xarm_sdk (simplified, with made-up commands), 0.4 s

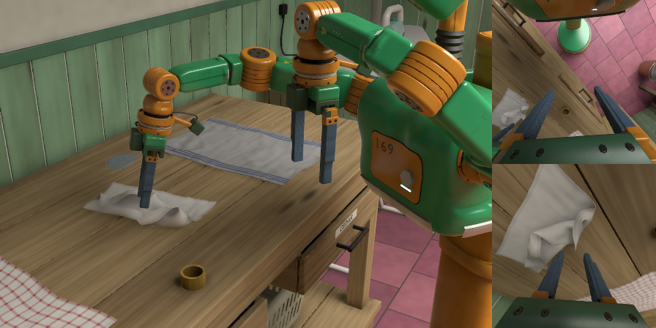R 489 -304 919, 21 -2 -98, 17 99 2, 38. L 278 -28 1063, 0 0 -100, 0 100 0, 80. Camera 718 715 1451, -37 -83 -41, -92 40 0
right.set_servo_cartesian([488.5, -303.7, 918.7, 178.8, 12.0, 170.0])
right.set_gripper_position(402)
left.set_servo_cartesian([277.7, -28.3, 1063.3, 179.9, -0.1, -179.9])
left.set_gripper_position(850)

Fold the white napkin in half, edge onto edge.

right.set_servo_cartesian([489.4, -301.2, 917.2, 178.7, 12.1, 171.2])
right.set_gripper_position(380)
left.set_servo_cartesian([277.5, -28.4, 1063.3, 180.0, -0.1, -179.9])
